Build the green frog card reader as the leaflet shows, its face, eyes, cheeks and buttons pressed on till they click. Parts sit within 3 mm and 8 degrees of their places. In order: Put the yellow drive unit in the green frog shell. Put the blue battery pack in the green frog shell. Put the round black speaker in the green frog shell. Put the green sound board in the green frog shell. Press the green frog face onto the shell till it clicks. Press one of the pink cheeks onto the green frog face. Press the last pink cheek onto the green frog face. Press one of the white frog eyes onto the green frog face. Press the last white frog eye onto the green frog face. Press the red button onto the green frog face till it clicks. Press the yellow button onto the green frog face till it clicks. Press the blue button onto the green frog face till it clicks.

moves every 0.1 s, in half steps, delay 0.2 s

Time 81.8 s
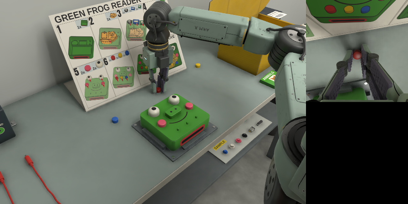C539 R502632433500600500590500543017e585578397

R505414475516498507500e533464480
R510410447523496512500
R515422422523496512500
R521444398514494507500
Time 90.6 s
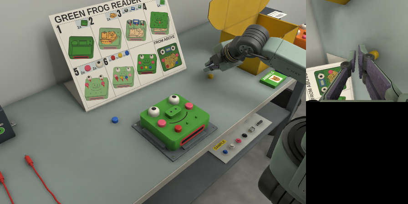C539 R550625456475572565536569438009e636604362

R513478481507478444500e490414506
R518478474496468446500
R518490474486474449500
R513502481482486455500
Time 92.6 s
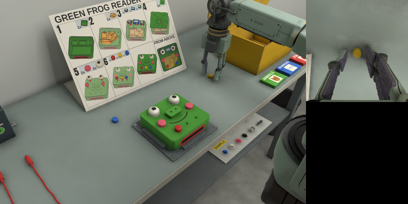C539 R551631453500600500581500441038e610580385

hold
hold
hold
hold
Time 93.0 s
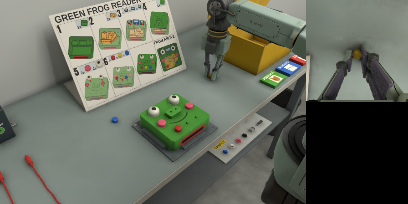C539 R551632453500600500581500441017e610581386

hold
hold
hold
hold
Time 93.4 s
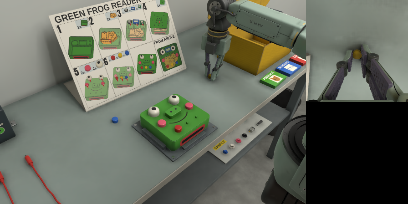C539 R552632453500600500581500441017e611581385

R499482498
R496460493503500500500
R487440472514500501500
R477434446528502502500
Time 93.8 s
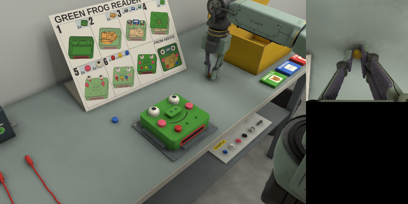C539 R551630453500600500581500441017e610580385

R467442421539502506500e565472437
R457452403545502509500e566482433
R452464391535502510500
R450470385518502509500
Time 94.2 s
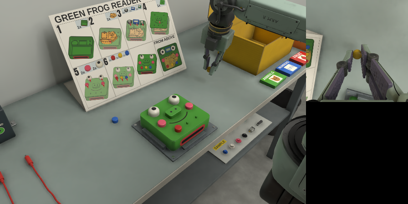C539 R546618441498598522580515442017e618573377

R450478385497500505500
R450484385480500504500
R451484384467502499500
R450482380461502494500
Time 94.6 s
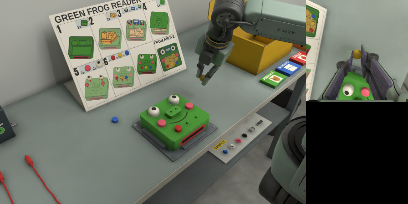C539 R537612418493595532579525443017e625569369

R450484380461502491500
R453492385467502492500
R458510402476502494500
R467526421485500497500
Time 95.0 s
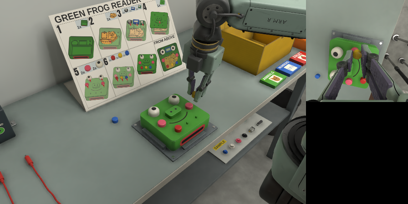C539 R527609393498600509578507438017e618563373

R481534456
R492534481e495516512
R497522497
hold
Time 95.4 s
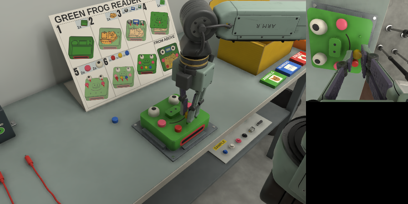C539 R522614380500600500578500438017e612560377

hold
hold
R501504502
R501508502
R500512500
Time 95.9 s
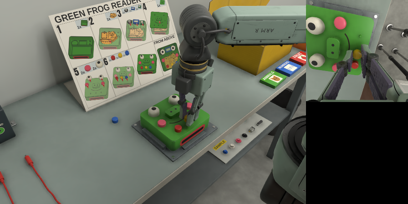C539 R521616380500600500578500438017e612562378

R500512500
R500512500
R500512500
R500514500
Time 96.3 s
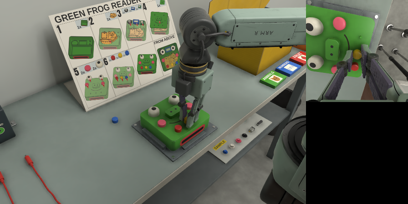C539 R521618380500600500578500438017e612562378

R500514500
R500518500
R500522500
hold
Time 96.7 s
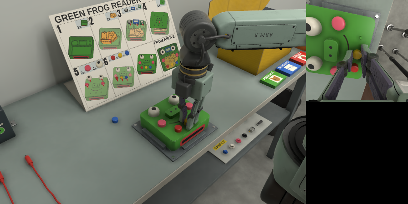C539 R522619380499600500578500438017e612563378

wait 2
R500512500
R500502500499500498510
R500500500499500498508
R500500500500500500500
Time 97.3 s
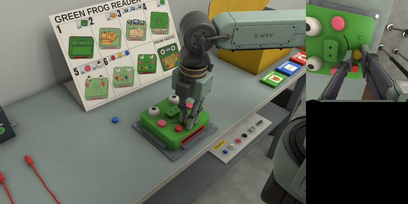C539 R521619380499600500578501437017e612563378

hold
hold
hold
R500488500
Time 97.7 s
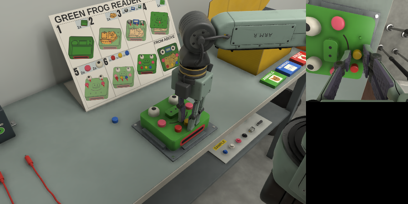C539 R521619380500600500578500437025e612562378

R497474500501498502516
R484454506507492505500
R466444513512480508500
R443452519524460513500
R426468524537442519500e470512526
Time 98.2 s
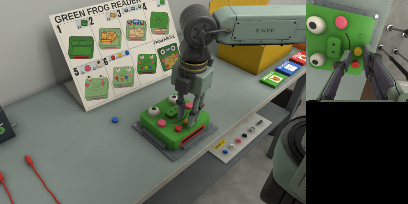C539 R520614380498600502579502439029e611561377

R417484526545434516500e466518531
R414492528547432512500
R410496530546428508500
R408500528544428505500
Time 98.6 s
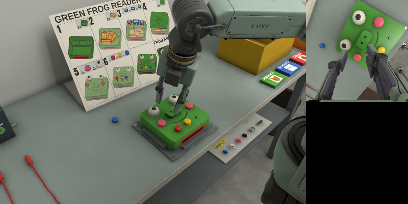C539 R507607384484597521594521473041e605561382

R405506531545428501500
R407516529546430498500
R410532527547432494500
R420546523548438491500
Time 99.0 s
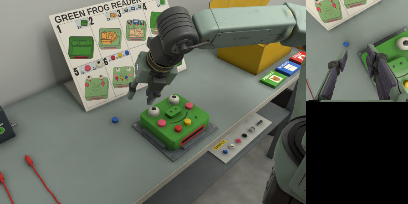C539 R488606390466586537593524529041e596564388

R442558518539452493500
R468560509524472498500
R488542502513488500500
hold
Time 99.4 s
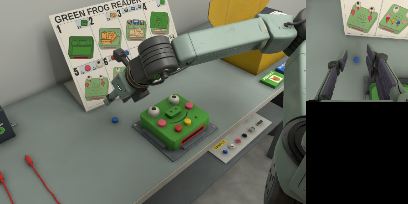C539 R472615395453576545572504569041e588567393

R502502499500500500500
hold
hold
R498510504478500477500
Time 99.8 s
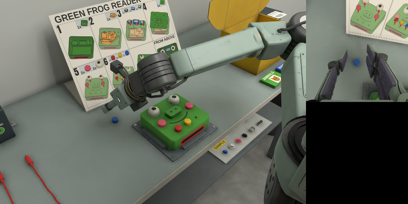C539 R470620395450573547568500573041e587570394

R497520505457500455500
R493524504446500443500
R497528500446500443500e398504519
R499528498453500451500e406518516
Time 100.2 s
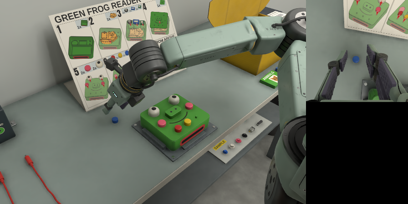C539 R470622396462586535568500573041e581567394

R500530497461500460500
R500530497478500477500
R502528499492500491489
R503520500
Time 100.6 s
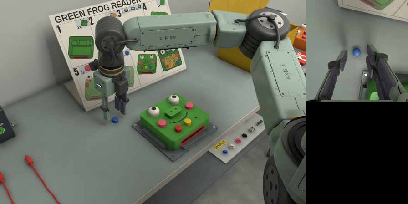C539 R470628396496600503568500573041e562569397

R500510500500500500467
hold
hold
hold
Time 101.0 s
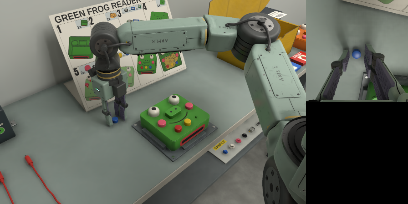C539 R470632396500600499568500573028e560571398

hold
hold
hold
hold
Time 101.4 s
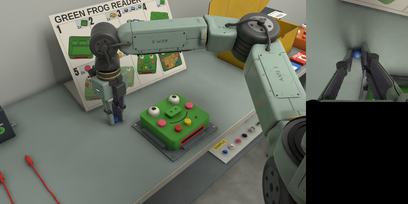C539 R470632396500600499568500573017e560572398

hold
hold
R500482500
R503458500501498502500
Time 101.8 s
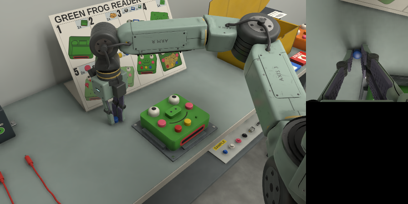C539 R470632396500600500568500573017e560571398

R513428500508490506500
R526414496515480511500
R553410492519470513500
R579422485519462513500
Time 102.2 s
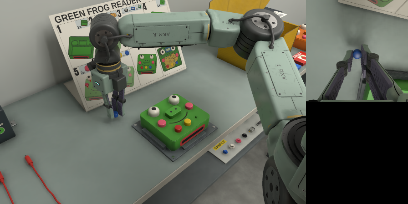C539 R471624396498600502566500575017e562568397

R605442482514458504500
R618464478505456493500
R622484477497456484500e593524479
R624496476492458481500
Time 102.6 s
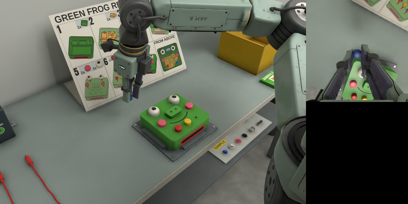C539 R485608393488598513546494589017e582562392

R627506476487456482500
R624514476484458485500e592522456
R605528479487466488500e585516452
R582538483491478492500e572508452
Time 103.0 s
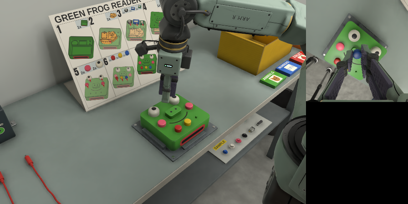C539 R511606389495600507516494598017e601568387

R548544491496488495500e547498463
R521540497e524496479
R504524499e506500495
Re502502499
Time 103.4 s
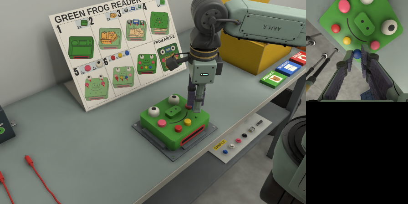C539 R528613386500600500498500600017e616570378

hold
hold
R500504500
R498510501
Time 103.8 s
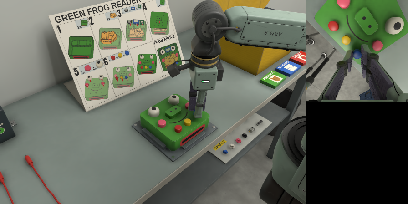C539 R529616385500600501498499600017e617570377

R498512501
R500512500
R500510500
R500512500
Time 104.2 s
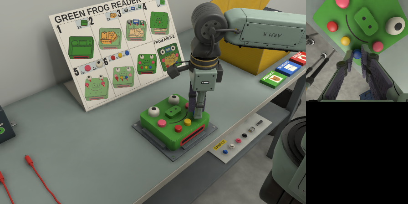C539 R528617386500600500498500600017e617570377

R498514501
R500514500
R500520500
R500524500
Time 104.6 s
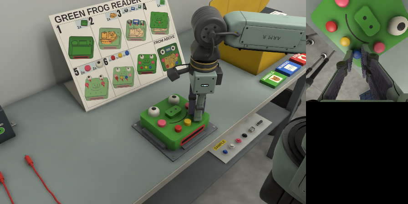C539 R528619385500600500498500600017e617571377

R498524501
hold
hold
R500512500
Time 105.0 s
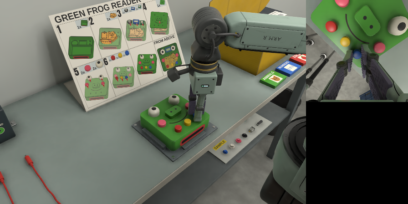C539 R528619385500600501498499600017e618571377

R500502500499500498510
R500500500500500500508
hold
hold
hold
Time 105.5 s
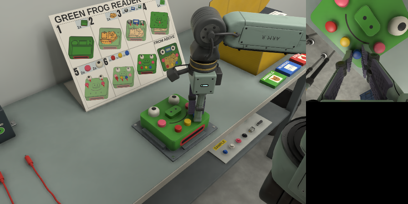C539 R528619385500600500498500600022e617571377

hold
R500488500
R500474500500502500540
R500458500500516500540
R500450500499534498540
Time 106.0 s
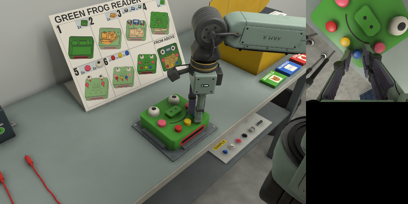C539 R528619385500600500498500600025e618571377

R500452500499554498540
R500460500500568500540
R501464502500576500540e500462479
R500464500500576500540e499482493
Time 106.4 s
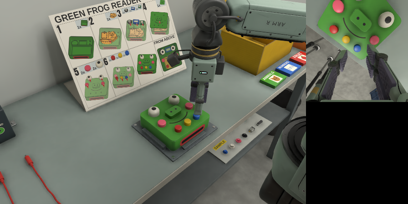C539 R528609385500600500520500598045e617563374

R498464501500578500537e495496504
R500464500500576500500e496486495
R500462500500570500500e496490498
R500462500500560500500e492498506
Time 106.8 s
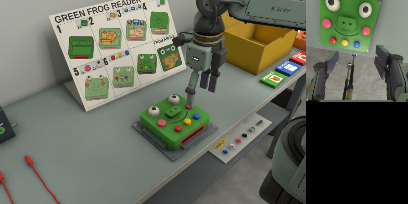C539 R528602385500600500568500574081e616558372

R500478500500534500500e493508511
R500494500500512500500
R500500500
hold
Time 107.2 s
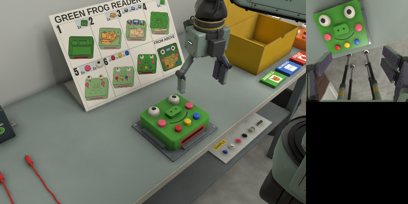C539 R529595385500600500591500541100e615557373

hold
hold
hold
hold
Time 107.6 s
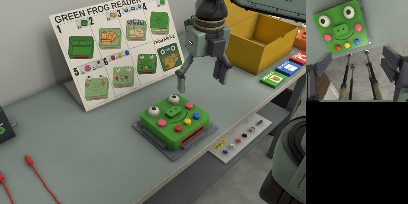C539 R528595385500600500591500540100e615557373

hold
hold
hold
hold
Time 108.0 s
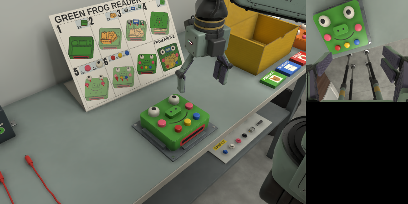C539 R529595385500600500591500540100e615557373

done
